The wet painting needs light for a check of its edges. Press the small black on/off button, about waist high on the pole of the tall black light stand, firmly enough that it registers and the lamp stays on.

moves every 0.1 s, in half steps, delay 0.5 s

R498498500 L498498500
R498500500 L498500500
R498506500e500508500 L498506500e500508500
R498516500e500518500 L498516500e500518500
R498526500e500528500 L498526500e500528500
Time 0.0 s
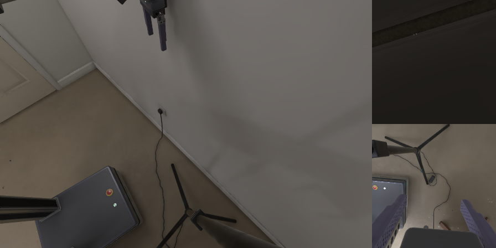C565 R527610198500600500555500417080e502547199 L482610378500600500555500417080e461547364

R498534500e500536500 L498534500e500536500
R498542500e500542500 L498544500e500542500
R500550500e500546500 L498550500e500546500
R500558500e500548500 L500558500e500548500
R498558500e500548500 L500558500e500548500
R498558500e498548500 L498558499e500548500
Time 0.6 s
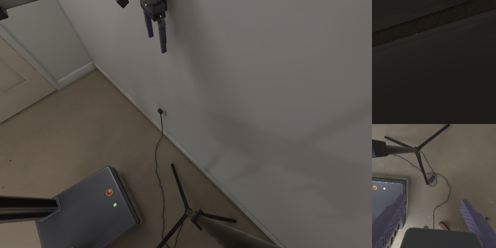C565 R527615198500600500555500417080e502552199 L482615378500600500556500417080e461552364

R498560500e500548500 L498560499e500548498
R498558500e500548500 L498558500e500548500
R498558499e500548500 L498558500e500548500
R498558499e500548500 L498558500e500548500
R498558500e500548500 L498558500e500548500
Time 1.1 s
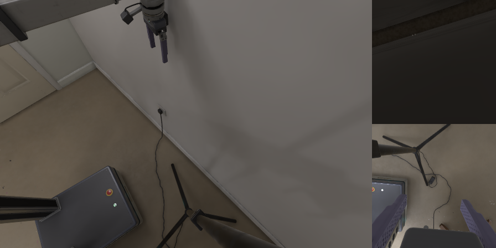C565 R527626198500600500555500417080e502565199 L482626378500600500556500417080e461565364

R498558500e500548500 L498558500e500548500
R498558500e500548500 L498558500e500548500
R498558500e500548500 L498558500e500548500
R498558500e500548500 L500558500e500548500
R500558500e500548500 L500558500e500548500
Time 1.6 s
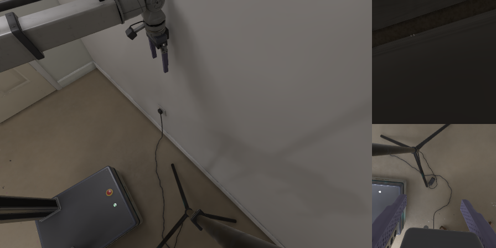C565 R527639198500600500555500417080e502577199 L482639377500600500556500417080e461577364

R500560500e500548500 L498560500e500548500
R498558500e500548500 L498558500e500548500
R498558500e498548500 L498560500e500548500
R498560500e500548500 L498560500e500548500
R500558500e500548500 L498558499e500548500
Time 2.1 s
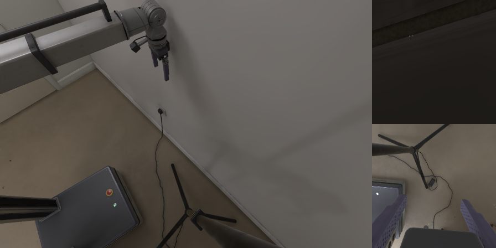C565 R527651198500600500555500417080e502590199 L482651378500600500556500417080e461590364

R498558500e500548500 L498558500e500548500
R498558500e500548500 L500560500e500548500
R498558500e500548500 L500558500e500548500
R498554500e500548500 L498556500e500548500
R498548499e500548500 L498548500e500548500
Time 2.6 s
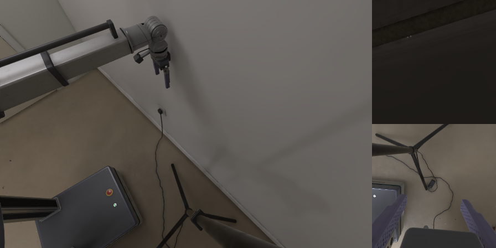C565 R527665198500600500555500417080e502602199 L482665378500600500556500417080e461602364

R498538499e500542500 L498540500e500542500
R500524500e500526500 L498524500e500526500
R500510500e500512500 L498510499e500512500
hold
L500498500
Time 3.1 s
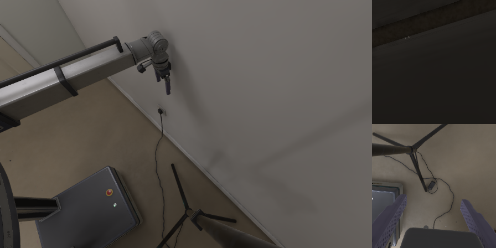C565 R527676198500600500555500417080e502615199 L482676378500600500556500417080e461615364

hold
hold
hold
L501498481497506497460
L508498459494512493460
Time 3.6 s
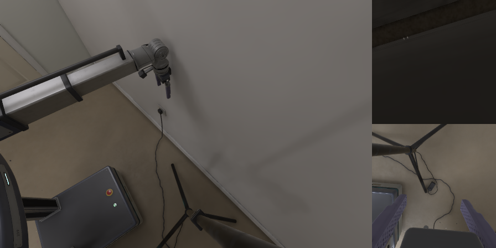C565 R527681198500600500555500417080e502618199 L482681377500600500556500417080e461618364

L514496434491518488460
L519496419488524485500
L521494404487528483460
L523490397487530481460
L525488395486532479460
L523486395486532477460
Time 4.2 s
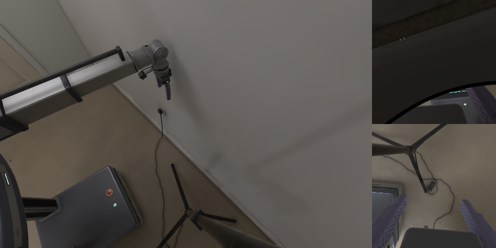C565 R527681198500600500555500417080e502618199 L483681372503600497551496414077e460618359

L523484395488530476464
L523482395490530476500
L523480395492530475500
L521478396491530473500
L521474398491530473500
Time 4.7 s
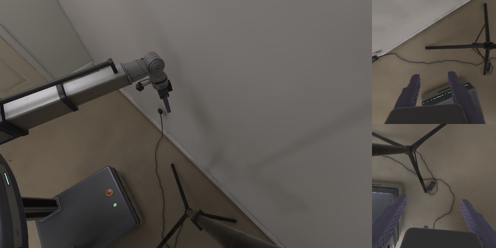C565 R527681198500600500555500417080e502618199 L490679345518597482523478405027e456618344

L521472398491528471500
L520470400493528471500
L518470400495526470500
L518468400496526470500
L518464400496526468500
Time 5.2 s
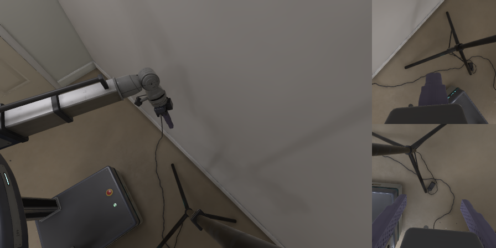C565 R527681198500600500555500417080e502618199 L495675321530590470495470405000e452618328

L517462403496524468500
L515462403496524468500
L513460406498522468500
L513458406499522465500
L511456404499520465500
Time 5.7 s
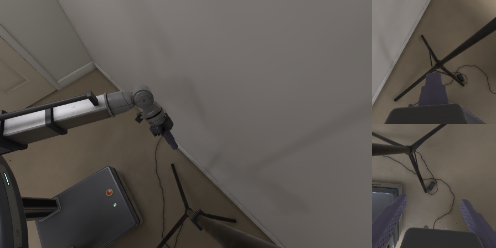C565 R527681198500600500555500417080e502618199 L500668295543579457465471411000e449618313

L510456409499520465500
L512458418500516469500
L514462426501514471500
L517470436501510479500
L521478445500506485500
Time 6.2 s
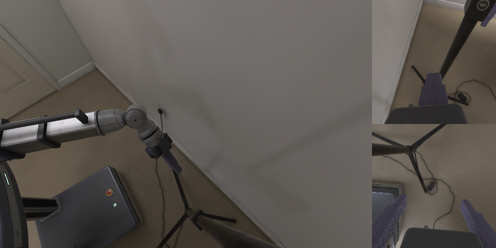C565 R527681198500600500555500417080e502618199 L504659271554565446441483421000e445618298

L525486459500504492500
L527492468
L523496478
L518498483
L513498486
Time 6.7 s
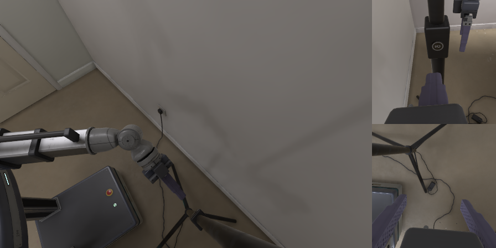C565 R527681198500600500555500417080e502618199 L508651250561551439430499429000e445618286

L510498489
L508498492
L510498491
hold
R500500500
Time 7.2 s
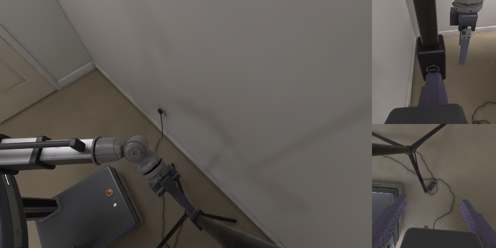C565 R527681198500600500555500417080e502618199 L513650244561550439429500430000e450618281

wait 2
L498498500
L485498514498500500540
L465498534500500500540
L449496552500500500540
R498496500 L437496561500500500540
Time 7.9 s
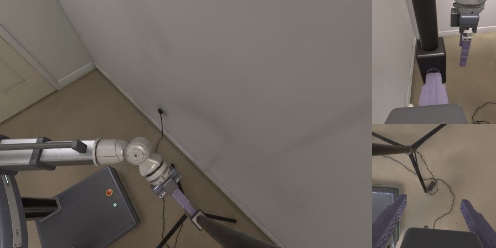C565 R526681199500600500555500417080e502618199 L514650244561550439429500430000e451618281

L437496561500500500540
L442498556500500500540
L452498545500500500540
R499498502 L465498534500500500540
L477498524500500500540
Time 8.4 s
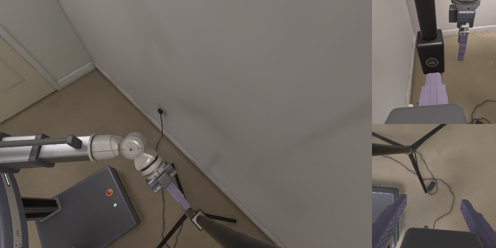C565 R527681198500600500555500417080e502618199 L507650251561550439429500430005e442618288

L489498513500500500535
hold
hold
hold
hold
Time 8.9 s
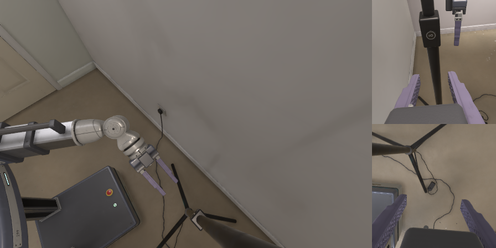C565 R527681198500600500555500417080e502618199 L495650263561550439429500430054e432618296

hold
hold
L498498500
hold
hold
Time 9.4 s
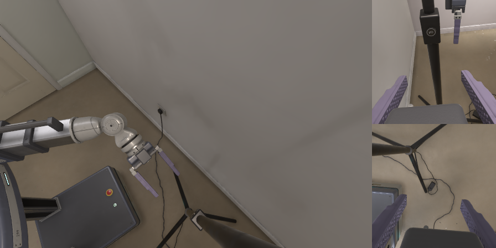C565 R527681198500600500555500417080e502618199 L494650263561550439429500430080e431618297

hold
hold
hold
hold
hold
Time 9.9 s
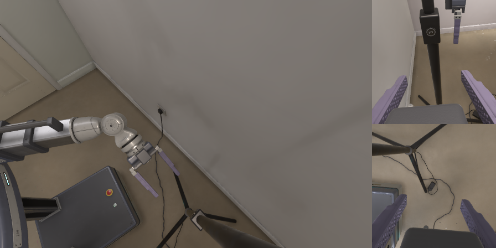C565 R527681198500600500555500417080e502618199 L494650263561550439429500430080e431618297

hold
hold
hold
hold
hold
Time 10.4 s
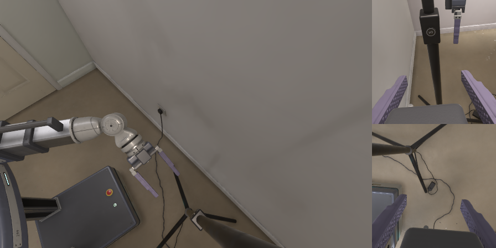C565 R527681198500600500555500417080e502618199 L494650263561550439429500430080e431618297

done
